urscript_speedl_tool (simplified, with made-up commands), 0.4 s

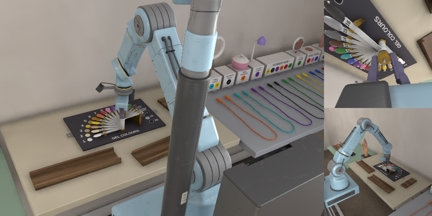R -87 788 1132, -1 100 0, 1 0 -100, 25. Base. Camera 1679, 5 56 83, 100 -8 0

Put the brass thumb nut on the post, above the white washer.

speedl(in_tool([0.011, 0.001, 0.000, 0.02, 0.01, 1.02]), a=5)
rq_move(254)
set_base([0.000, 0.000, 0.000])
